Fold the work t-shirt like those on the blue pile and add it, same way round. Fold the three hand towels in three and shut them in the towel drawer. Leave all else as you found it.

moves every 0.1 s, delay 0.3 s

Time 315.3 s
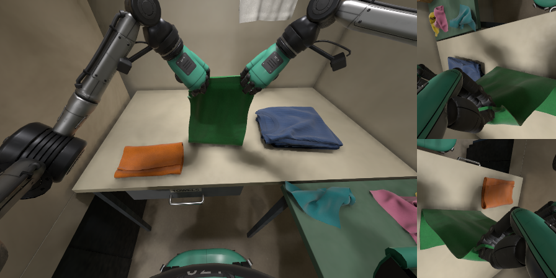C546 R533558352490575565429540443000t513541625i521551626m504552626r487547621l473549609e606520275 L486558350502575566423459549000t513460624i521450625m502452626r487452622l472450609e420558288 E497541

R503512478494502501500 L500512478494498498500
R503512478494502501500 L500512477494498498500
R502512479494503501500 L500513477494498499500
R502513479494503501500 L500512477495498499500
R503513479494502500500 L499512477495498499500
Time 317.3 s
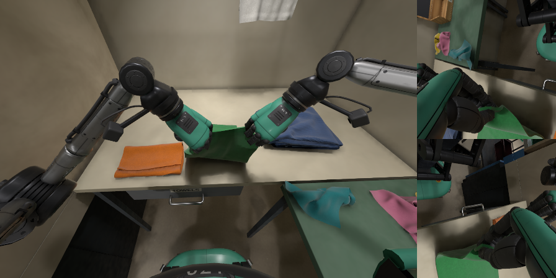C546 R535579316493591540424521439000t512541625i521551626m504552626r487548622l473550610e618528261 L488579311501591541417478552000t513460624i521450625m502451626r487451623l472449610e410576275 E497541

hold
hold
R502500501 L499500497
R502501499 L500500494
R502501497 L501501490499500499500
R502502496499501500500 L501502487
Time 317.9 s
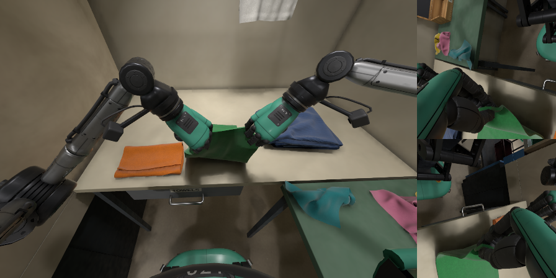C546 R535579316493591540424521439000t512541625i521551626m504552626r487548622l473550610e618528261 L488579311501591541417478552000t513460624i521450625m502451626r487451623l472449610e410576275 E497541

R502502495 L502502485499499500500
R502502495499501500500 L502501485499499500500
R502501497 L502501487
R502501498 L501501491
L500500495
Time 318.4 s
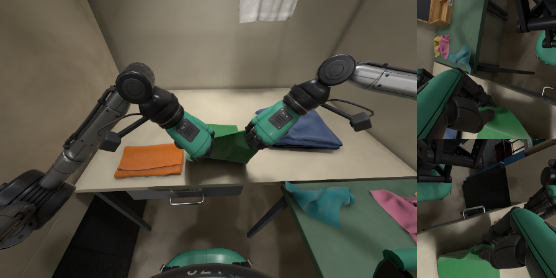C546 R535580314494592539424521439000t512541625i521551626m504552626r487548622l473550610e619529260 L490580305501592540417478552000t513460624i521450625m502451626r487451623l472449610e409577274 E497541

hold
hold
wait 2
R501505502498501500500 L498505502498499499500
R500512502496501500500 L497512503496499500500
R499520503494501499500 L496520507494500500500
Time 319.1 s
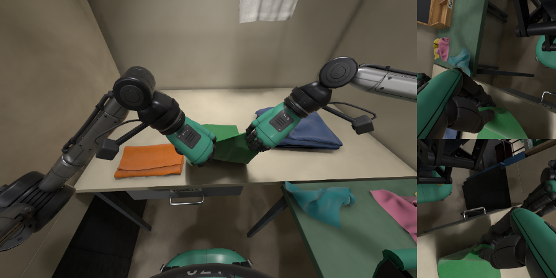C546 R535581312494592539424521439000t512541625i521551626m504552626r487548622l473550610e619529259 L490581301501592540417479552000t513460624i521450625m502451626r487451623l472449610e409578273 E497541

R498524504493501499500 L496524511493500500500
R498526505492501499500 L496526514492500500500
R500527507492500499500e491502516 L497526515492500500500
R500525511493500499500 L498525518493500500500
R500523516495500499500 L498523520494500500500
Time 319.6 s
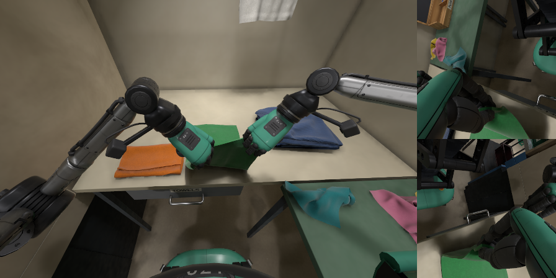C546 R534588313495595532424517437000t512541625i521551626m504552626r487548622l473550610e617530263 L489588304501595532418483554000t513460624i521450625m502451626r487452623l472449610e409580271 E497541

R500521520495499499500 L498520523495501500500
R500520522495499499500 L499520524496501500500
R500518524495499499500 L499519525496502500500
R500518525496499499500 L498517526496502500500
R500517526496498499500 L498516527496501500500
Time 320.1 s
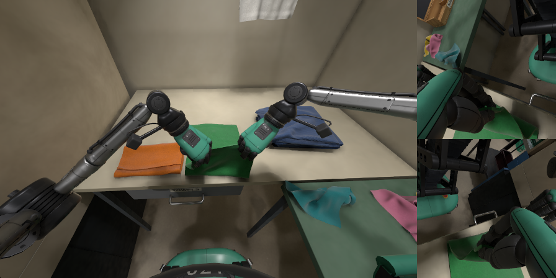C546 R534600318497598520425511435000t512541625i521551626m504552626r487547622l474549609e611532272 L488600312501598520418489556000t513460624i521450625m502451626r487452622l473450609e411581271 E497541

R499517526496498499500e477506521 L498516526496501501500
R499517525497499499500e476505520 L499517525497501501500
R499518524498499499500 L499518525498501500500
R500521523498499499500 L499520524498501500500
R500521522498499500500 L499520523498501500500
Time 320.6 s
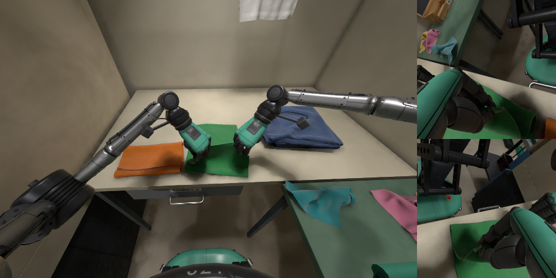C546 R533609330498599511427506432000t512541625i521551626m504552626r487547621l474549609e601536283 L488609324500599512420493560000t513460624i521450625m502451626r487452622l473450609e418580276 E497541

R500517518 L499517519499501500500
R500512513500500500500 L499512513
R500506506500500499500 L499506506500500500500
hold
R500499500
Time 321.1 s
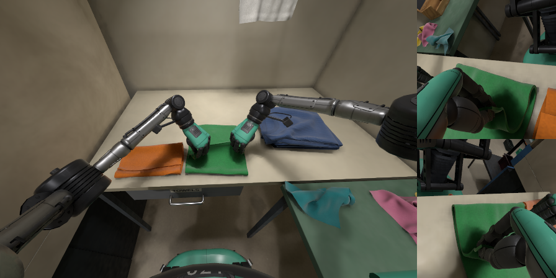C546 R533619341498600507428504430000t512541625i521551626m504552626r487546621l474548609e589542291 L487619335500600507421496562000t513460624i521450625m502451626r488453622l473451609e426577281 E497541

hold
hold
R500502502 L500502501
R500504503 L500505501
R500506504 L500506500
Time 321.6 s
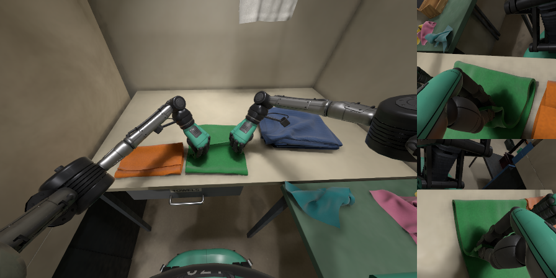C546 R532621343499600507429504430000t512541625i521551626m504552626r487546621l474548609e587543292 L487621337500600507422496562000t513460624i521450625m502451626r488453622l473451609e428577282 E497541

R501506505 L499506500t506470485i498518492
R502504504t505525489i498485494m500493496r501500499l498502500 L498503501t505477490i499512495m502506496r500498500l499498500
R502501503t504512496i499495498m500498498r500504500l498504500 L497501502t503489497i499503498m501500498r500495500l499496500
R503499503t503496499i501506499m500507499r500513501l498510501 L496499502t502504500i499493499m501491499r500490500l499490500
R503499503t504500500i503504500m500501499r500505500l499505500 L496499502t501500501i499496500m501496499r500495499l499495500
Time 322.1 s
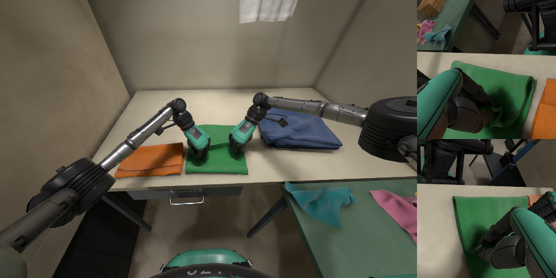C546 R532623345499600507429504430000t512541625i521551626m504552626r487546621l474548609e585545293 L487623337500600507422496562000t513460624i521450625m502451626r488452622l473451609e428577282 E497541

R503500503t504495500i502508499m500505499r500508500l501507499 L497500503t502507501i500492499m502492499r500492499l500492500
R503500503t503497500i501505499m500502500r500502500l500504500 L497500503t502505501i500494500m501496500r500497500l500496500
R503499502t501492500i500507499m500508500r500508500l500507500 L497500502t502511500i500491500m500492500r500492500l500493500
R502499502t500497500i499501500m500502500r500502500l499503500 L497499502t501507500i500498501m500498501r500498500l500497500
R502499503t499493500i499505501m500507500r500507500l500507500 L497499502t500508499i500495500m500494500r500493500l500493500
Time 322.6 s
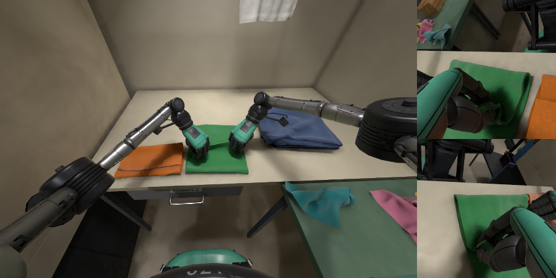C546 R534623346499600507429504430005t515537624i522558625m504557625r487557622l473558609e584546293 L485623339500600507421496562006t515463624i521442625m504442625r487442621l472440609e428577282 E497541

R503499503t499497500i500502500m500503500r500503500l500504500 L497499502i500499500m500498500r500497500l500497500
R503499503t499492500i500508500m500508500r500508500l500509500 L497500502t499509500i500493500m500492500r500492500l500492500
R503500502t500498500i500502500m500502500r500502500l500502500 L497500503t499503500i500497500m500497500r500497500l500497500
R502500502t500494500i500506500m500506500r500506500l500506500 L497499503t500505500i500492500m500492500r500493500l500493500
R502500503t500490500i500510500m500510500r500510500l500509500 L497499503t500507500i500490500m500491500r500491500l500491500
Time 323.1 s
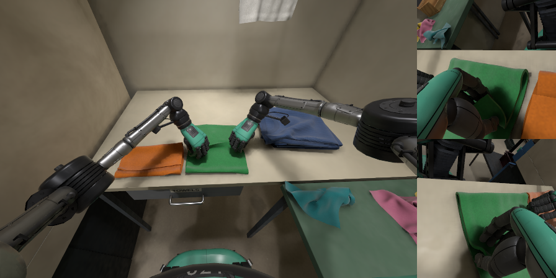C546 R535623348499600507429504430020t515529624i521564625m504565625r487565622l473567609e584546294 L484623340500600507421496562024t516474624i521435625m504435625r487434622l473432609e428576282 E497541

R502499505t500490500i500510500l500510500 L497499505
R501499507 L498499507r500495500
R500498509 L499498509t500501500i500499500
R500499510 L499498509
R500499510 L499498510
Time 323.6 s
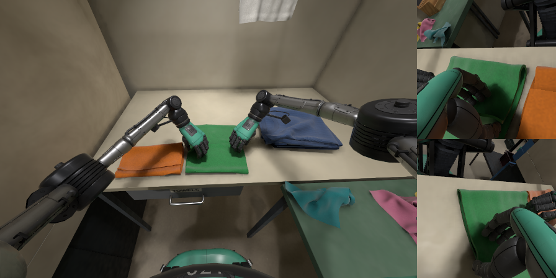C546 R537623350499600507429504430044t515518624i521577625m504577625r487577622l473579609e582546294 L482623342500600507421496562046t515484624i521423625m504423625r487423622l473421609e428575283 E497541

R501498509 L499498509
R500491508 L499492508
R500485506 L499485506
R500477505e500486502 L499477504
R501473503 L500473503e493487506
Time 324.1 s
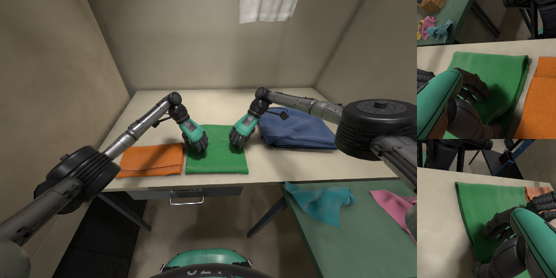C546 R537622354499600507429504430046t515516624i521577625m504577625r487578622l473580609e577548296 L482622347500600507421496562047t515484624i521422625m504423626r487422622l473420609e432572286 E497541

R500480502 L500481502e494488505
R500492500 Le497493502
L500500499
hold
hold
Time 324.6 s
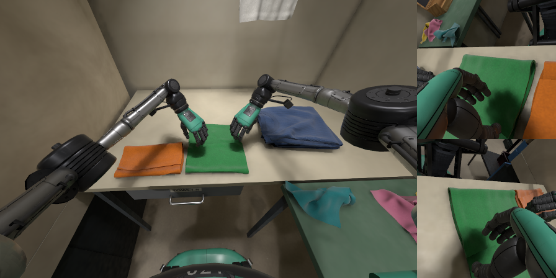C546 R537612356499600507429504430046t515516624i521577625m504577625r487578622l473580609e576542297 L481612349500600507421496562047t515484624i521422625m504423626r487422622l473420609e431566288 E497541

B504500500
B512500500
L500500501 B520500501
B526500501
B531501501
